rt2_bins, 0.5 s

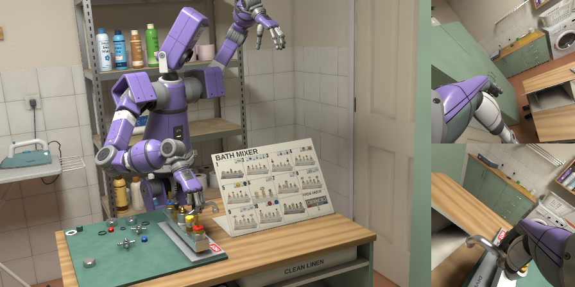R 522 -283 114, 0 4 -100, 98 -19 0, 13, tips 14 32 124, 23 60 126, 5 60 125, -10 43 56. L 349 279 616, 0 0 -100, -100 0 0, 96, tips 15 12 123, 21 -106 124, 4 -106 125, -13 -107 122. Base. Camera 1719 -1154 704, -75 61 -24, 64 76 -7

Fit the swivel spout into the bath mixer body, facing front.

0 128 128 132 123 128 127 200 127 113 132 129 138 130 128 136 129 128 128 128 128 128 128 128 128 128 0 128 128 128 128 128 128 128 128 128 128 128 128 128 128 128
